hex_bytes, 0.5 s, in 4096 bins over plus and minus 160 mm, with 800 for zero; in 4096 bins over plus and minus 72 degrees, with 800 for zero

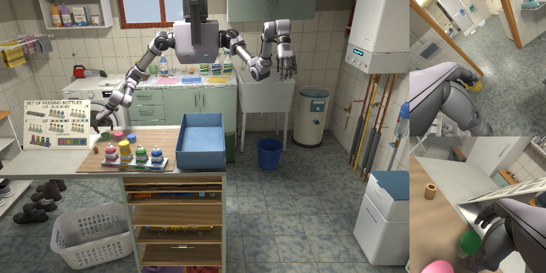R -652 772 1590, 1 100 0, -94 0 -34, 67, tips 15 6 124, 24 87 125, 5 87 125, -11 40 66, -27 38 59. L 358 380 1358, 0 100 0, 1 0 100, 96, tips 15 12 123, 26 -105 124, 5 -106 125, -16 -106 122, -40 -102 103. Base. Camera 851, -1 47 88, 100 3 0

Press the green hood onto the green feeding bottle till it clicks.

7C485C85F7F47FB8074E9800800800800800800800800800800800800800800800800800800800800800000800800800800800800800800800800800800800800800800800800
